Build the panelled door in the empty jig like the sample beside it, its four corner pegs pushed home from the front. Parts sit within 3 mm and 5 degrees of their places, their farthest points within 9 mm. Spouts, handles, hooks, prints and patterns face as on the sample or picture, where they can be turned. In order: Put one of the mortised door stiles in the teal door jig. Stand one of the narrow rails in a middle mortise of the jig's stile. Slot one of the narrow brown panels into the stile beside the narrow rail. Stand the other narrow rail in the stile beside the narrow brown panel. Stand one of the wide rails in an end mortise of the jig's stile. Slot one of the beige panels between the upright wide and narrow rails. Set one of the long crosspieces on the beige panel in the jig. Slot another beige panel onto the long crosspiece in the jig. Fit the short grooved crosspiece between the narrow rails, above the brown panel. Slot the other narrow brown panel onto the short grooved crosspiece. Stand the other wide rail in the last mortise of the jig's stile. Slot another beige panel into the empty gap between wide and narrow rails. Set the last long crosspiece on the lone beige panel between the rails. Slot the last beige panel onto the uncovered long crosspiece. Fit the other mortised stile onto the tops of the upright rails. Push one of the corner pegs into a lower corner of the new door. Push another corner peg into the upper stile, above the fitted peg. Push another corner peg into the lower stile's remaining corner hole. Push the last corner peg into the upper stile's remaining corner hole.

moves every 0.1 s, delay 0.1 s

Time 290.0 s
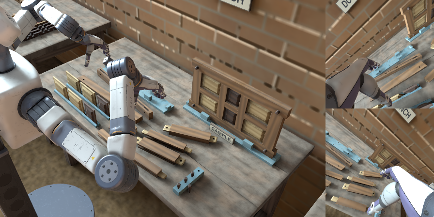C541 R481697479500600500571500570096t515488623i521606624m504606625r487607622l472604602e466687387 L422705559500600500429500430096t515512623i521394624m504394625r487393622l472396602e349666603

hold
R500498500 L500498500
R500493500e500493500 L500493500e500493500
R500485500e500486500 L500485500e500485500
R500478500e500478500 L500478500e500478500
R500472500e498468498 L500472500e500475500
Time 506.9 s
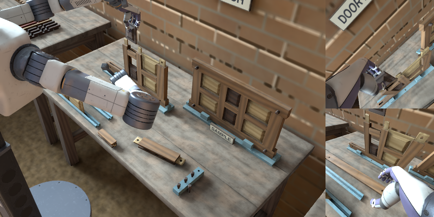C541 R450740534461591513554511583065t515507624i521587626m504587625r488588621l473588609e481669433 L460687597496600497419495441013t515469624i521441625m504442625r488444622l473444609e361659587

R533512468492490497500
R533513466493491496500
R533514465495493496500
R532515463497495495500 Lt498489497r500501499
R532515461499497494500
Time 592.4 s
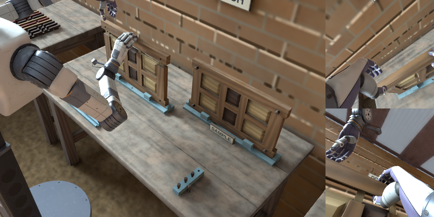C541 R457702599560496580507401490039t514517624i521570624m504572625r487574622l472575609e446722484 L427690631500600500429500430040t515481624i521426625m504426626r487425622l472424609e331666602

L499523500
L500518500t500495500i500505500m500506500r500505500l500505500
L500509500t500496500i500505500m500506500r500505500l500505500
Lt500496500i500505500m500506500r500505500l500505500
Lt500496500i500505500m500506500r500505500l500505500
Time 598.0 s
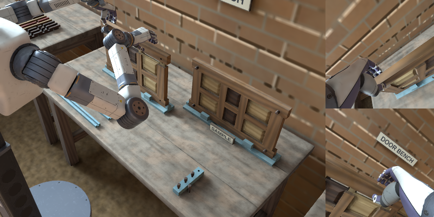C541 R478695575531586540563450559040t515520624i521574625m504575625r487575621l472577609e469704470 L427700631500600500429500430020t515472624i522438625m504437625r487438622l472439609e329670602

R521495492483499513500
R520495492484500513500e512478513
R520495492484500512500
R519497492485500511500
R516501493487500510500
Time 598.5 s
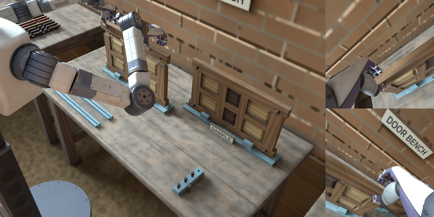C541 R487693570511598515570482569040t515520624i521574625m504575625r487575621l472577609e475693476 L427700631500600500429500430020t515472624i522438625m504437625r487438622l472439609e329670602

R511508495491500507500
R507514497494500504500t500505500i500495500m500496500r500495500l500494500
R503519498497500502500
R501520499t500505500i500495500m500496500r500495500l500495500
R500514500t500504500i500494500m500496500r500495500l500495500
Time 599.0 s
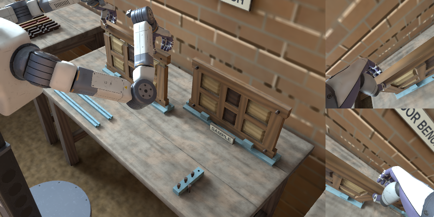C541 R491697568500600500571501571033t515523624i521571626m504572625r487571621l472572609e476691479 L427700631500600500429500430020t515472624i522438625m504437625r487438622l472439609e329670602

Rt500504500i500495500m500496500r500495500l500495500 Lt502466486i498515495m500508498r502507497l501502500
Rt500504500i500494500m500496501r500495500l500495500
Rt499504500i500500499m500496501r500495500l500495500
Rt499499500i500501500m500495500r500501500l500495500
Rm500494500l500495500
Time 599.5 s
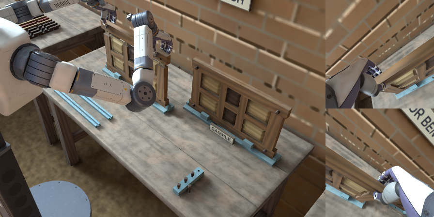C541 R491701568500600500571500571024t515527625i521565626m504566626r487565622l472565609e476692477 L427700631500600500429500430020t515472624i520437625m504437626r488438622l473438609e329670602

Rt501509498i500495499m500498499r501498500l500499500
Rt502524493i500488497m500497498r501497499l501499500
Rt504534487i499483494m500494496r500496499l501498500
Rt504534486i499483494m500491496r500496499
Rm500490496r500496499
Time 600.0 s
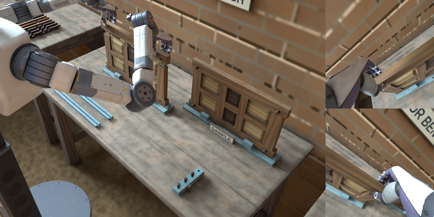C541 R491701568500600500570501571020t515529624i520564625m504564625r487565622l472564610e476692477 L427700631500600500429500430020t515472624i520437625m504437626r488438622l473438609e329671602

Rl501496499 L500499501
R500498501499501501500r500495499 L501499503498500501500
R499499501498502502500 L501499504m501508497r500506497l501503499
R500501501 L501499503499500502500
R500503500500501501500 L500499501
R500507499501501501500 L500499500501499501500
